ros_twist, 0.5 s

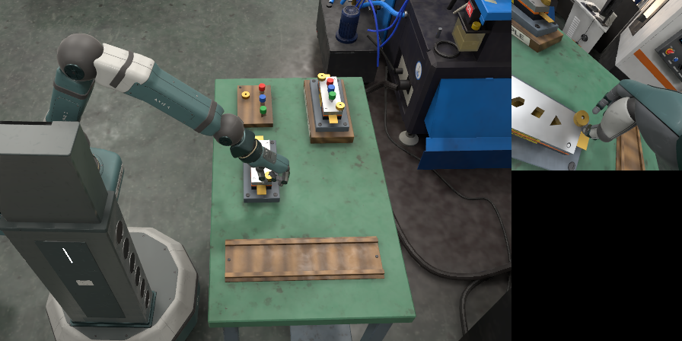R 13 -546 72, 0 1 -100, -12 -99 -1, 15, tips 15 25 125, 15 68 126, 7 43 74. Base. Camera -780 -507 1171, 60 1 -80, 2 -100 1

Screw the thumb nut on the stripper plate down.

twist: {linear: {x: 0.034, y: 0.023, z: -0.001}, angular: {x: 0.00, y: 0.00, z: 0.05}}
gripper: {position: 0.016}
thumb: {thumb_x: 0.002, thumb_y: -0.001, thumb_z: -0.002}
index: {index_x: 0.001, index_y: 0.004, index_z: -0.001}
middle: {middle_x: 0.000, middle_y: 0.000, middle_z: 0.000}
cmd_vel: {linear: {x: 0.000, y: 0.000}, angular: {z: 0.000}}
